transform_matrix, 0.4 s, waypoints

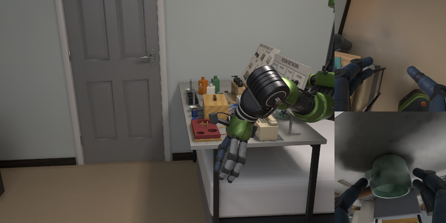R 468 -535 43, 46 16 -87, -32 95 0, 83, tips 0 -51 146, 12 49 147, -12 49 147. L 259 643 258, 17 43 -88, 68 -71 -22, 62, tips 0 40 145, 12 -39 147, -12 -39 147. Base. Camera -74 1301 654, 57 -76 -31, -81 -59 -4
right matrix: -0.826 -0.325 0.461 0.468 -0.283 0.946 0.159 -0.535 -0.488 0.001 -0.873 0.043; gripper: 0.083; thumb: 0.000 -0.051 0.146; index: 0.012 0.049 0.147; middle: -0.012 0.049 0.147
left matrix: 0.718 0.675 0.171 0.259 0.560 -0.705 0.434 0.643 0.413 -0.216 -0.885 0.258; gripper: 0.062; thumb: 0.000 0.040 0.145; index: 0.012 -0.039 0.147; middle: -0.012 -0.039 0.147
base: 0.000 0.000 0.000

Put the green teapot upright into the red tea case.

right gripper: 0.070; thumb: 0.000 -0.045 0.146; index: 0.012 0.041 0.147; middle: -0.012 0.041 0.147
left matrix: 0.718 0.675 0.170 0.259 0.560 -0.705 0.434 0.643 0.413 -0.216 -0.885 0.257
